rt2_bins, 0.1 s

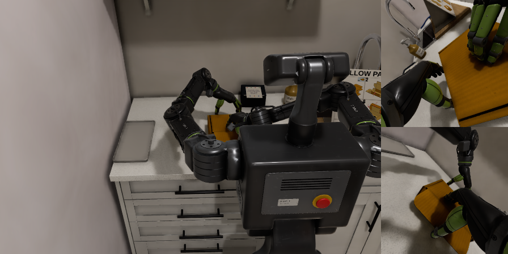R 443 102 985, 26 10 -96, 90 34 28, 96, tips 18 -10 124, 21 100 126, 4 102 125, -13 102 122, -27 100 105. L 613 113 972, 1 -4 -100, -7 100 -4, 83, tips 15 2 125, 21 -96 125, 4 -96 125, -12 -97 122, -28 -98 106. Base. Camera -603 257 1744, 82 2 -56, 0 -100 -4

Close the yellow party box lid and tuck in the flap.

0 132 128 129 128 129 128 4 128 128 128 128 128 128 128 128 128 128 128 128 128 128 128 128 128 128 128 128 128 34 128 128 128 128 128 128 128 128 128 128 128 128 128 128 128 128 128 128
